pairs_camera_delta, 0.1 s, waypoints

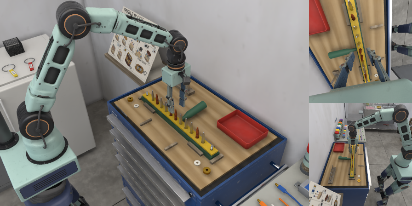R 90 7 1217, 6 78 63, -78 43 -46, 48. Base. Camera 905, -6 -78 -63

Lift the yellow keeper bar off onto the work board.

position x=-1 y=+26 z=+34 rotation rx=+0.2 ry=+2.3 rz=+1.9 | base forward=+0 left=+0 turn_left=+0.0
